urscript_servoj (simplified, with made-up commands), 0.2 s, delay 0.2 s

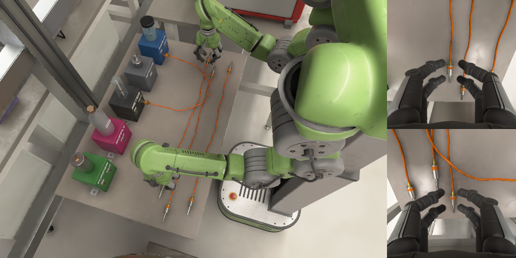R joints 14 -23 44 89 125 141 111, 397 -279 47, 0 0 -100, 100 0 0, 24, tips 19 -20 147, 18 20 147, -18 20 147, -18 -20 147. L joints 14 -25 47 86 126 140 112, 399 275 47, 0 0 -100, -100 1 0, 24, tips 18 20 147, 18 -20 147, -18 -20 146, -18 20 147. Torso joints 783. Base. Camera 181 453 962, 18 -39 -90, -95 -30 -6
right: servoj([0.2502, -0.4046, 0.7611, 1.5586, 2.1800, 2.4651, 1.9353])
right: rq_move(206)
right: set_thumb([0.019, -0.020, 0.147])
right: set_index([0.018, 0.020, 0.147])
right: set_middle([-0.018, 0.020, 0.147])
right: set_ring([-0.018, -0.020, 0.147])
left: servoj([0.2396, -0.4326, 0.8233, 1.5068, 2.2070, 2.4351, 1.9591])
left: rq_move(207)
left: set_thumb([0.018, 0.020, 0.147])
left: set_index([0.018, -0.020, 0.147])
left: set_middle([-0.018, -0.020, 0.146])
left: set_ring([-0.018, 0.020, 0.147])
set_torso([0.783])
set_base([0.000, 0.000, 0.0000])

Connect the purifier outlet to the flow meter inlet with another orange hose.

right: servoj([0.2507, -0.3753, 0.7136, 1.5463, 2.2216, 2.4083, 1.9505])
left: servoj([0.2241, -0.4029, 0.7675, 1.5043, 2.2377, 2.3797, 2.0206])
left: set_middle([-0.018, -0.020, 0.147])
set_base([0.000, 0.000, 0.0002])
